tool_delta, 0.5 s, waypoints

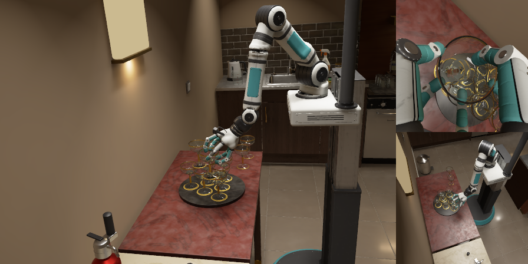R 12 672 1497, -69 72 8, 33 22 92, 79, tips 0 -52 147, 34 -11 144, 31 44 147, -22 30 145, -35 -12 145. Camera 954, -3 35 94, 100 8 0

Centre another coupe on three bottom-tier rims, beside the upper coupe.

R522605487478507523489t500509499i503499500m495487498r499502500l498499500
